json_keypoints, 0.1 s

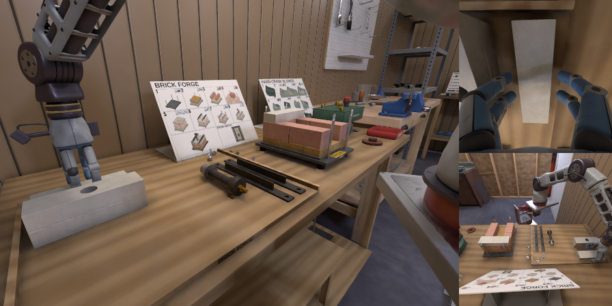R 961 -22 871, -4 3 -100, 88 -48 -5, 72, tips 18 -44 147, 18 44 147, -18 45 146, -18 -44 147. Base. Camera 501 288 1096, 30 -89 -34, -95 -32 -1
{"arm": {"points": [965.7, -25.5, 990.7, 921.0, -0.5, 872.9, 1001.4, -44.5, 868.8], "thumb": [18.4, -44.0, 146.5], "index": [18.4, 43.8, 146.6], "middle": [-18.4, 44.8, 146.2], "ring": [-18.4, -43.5, 146.7]}, "base": [0.0, 0.0, 0.000]}

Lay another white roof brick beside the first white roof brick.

{"arm": {"points": [959.2, -21.4, 986.8, 919.9, 0.9, 866.6, 1000.0, -43.9, 867.1], "thumb": [18.4, -44.2, 146.5], "index": [18.4, 44.1, 146.6], "middle": [-18.4, 44.6, 146.2], "ring": [-18.4, -43.1, 146.7]}}
